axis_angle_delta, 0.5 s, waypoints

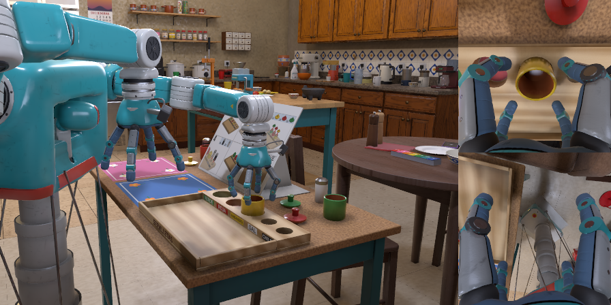R 354 -249 986, 1 1 -100, -100 0 -1, 126, tips 0 -73 123, 72 0 123, 0 72 123, -72 0 123. L 557 1 853, 0 0 -100, 98 -21 0, 81, tips 0 48 123, 47 0 123, 0 -47 123, -47 0 123. Base. Camera 582 -1018 1183, -8 97 -21, 100 9 1

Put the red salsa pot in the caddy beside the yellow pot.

right position: 0.0 0.0 0.0; index: 0.0 0.0 0.0; middle: 0.0 0.0 0.0; ring: 0.0 0.0 0.0
left position: -4.7 8.5 2.7; rotation: -0.21 0.43 0.88 0.1; gripper: 8.2; thumb: 0.0 0.0 0.0; index: 0.0 0.0 0.0; middle: 0.0 0.0 0.0; ring: 0.0 0.0 0.0
